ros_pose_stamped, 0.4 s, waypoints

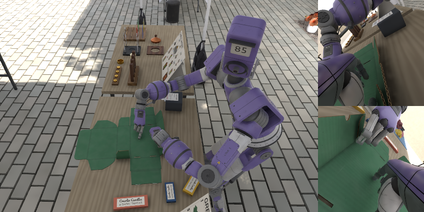R 539 -137 12, 23 3 -97, 6 100 4, 72, tips 11 -14 121, 16 103 125, 6 44 74, -10 40 66. L 440 -34 28, 3 -17 -98, -12 98 -17, 27, tips 15 -18 106, 16 -77 108, 6 -44 74, -10 -40 66. Base. Camera 574 856 1108, -12 -73 -67, -99 14 1
right_pose: {position: {x: 0.5385, y: -0.1366, z: 0.0120}, orientation: {x: 0.031, y: 0.993, z: 0.017, w: 0.116}}
right_gripper: {position: 0.0719}
right_thumb: {thumb_x: 0.0114, thumb_y: -0.0137, thumb_z: 0.1207}
right_index: {index_x: 0.0162, index_y: 0.1027, index_z: 0.1245}
right_middle: {middle_x: 0.0062, middle_y: 0.0436, middle_z: 0.0739}
right_ring: {ring_x: -0.0101, ring_y: 0.0402, ring_z: 0.0657}
left_pose: {position: {x: 0.4396, y: -0.0343, z: 0.0285}, orientation: {x: -0.061, y: 0.994, z: -0.087, w: 0.007}}
left_gripper: {position: 0.0274}
left_thumb: {thumb_x: 0.0153, thumb_y: -0.0179, thumb_z: 0.1062}
left_index: {index_x: 0.0161, index_y: -0.0766, index_z: 0.1075}
left_middle: {middle_x: 0.0065, middle_y: -0.0439, middle_z: 0.0744}
left_ring: {ring_x: -0.0100, ring_y: -0.0401, ring_z: 0.0656}
base: {forward: 0.0000, left: 0.0000, turn_left: 0.000}

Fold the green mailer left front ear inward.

right_pose: {position: {x: 0.5324, y: -0.1393, z: -0.0099}, orientation: {x: 0.026, y: 0.994, z: 0.001, w: 0.103}}
right_gripper: {position: 0.0571}
right_thumb: {thumb_x: 0.0181, thumb_y: -0.0088, thumb_z: 0.1227}
right_index: {index_x: 0.0212, index_y: 0.0917, index_z: 0.1275}
right_middle: {middle_x: 0.0062, middle_y: 0.0436, middle_z: 0.0740}
right_ring: {ring_x: -0.0101, ring_y: 0.0402, ring_z: 0.0658}
left_pose: {position: {x: 0.4751, y: 0.0009, z: 0.0685}, orientation: {x: -0.122, y: 0.989, z: -0.088, w: 0.010}}
left_gripper: {position: 0.0273}
left_thumb: {thumb_x: 0.0155, thumb_y: -0.0177, thumb_z: 0.1067}
left_index: {index_x: 0.0159, index_y: -0.0768, index_z: 0.1080}
left_middle: {middle_x: 0.0065, middle_y: -0.0440, middle_z: 0.0734}
left_ring: {ring_x: -0.0100, ring_y: -0.0401, ring_z: 0.0657}
base: {forward: 0.0002, left: 0.0001, turn_left: 0.001}
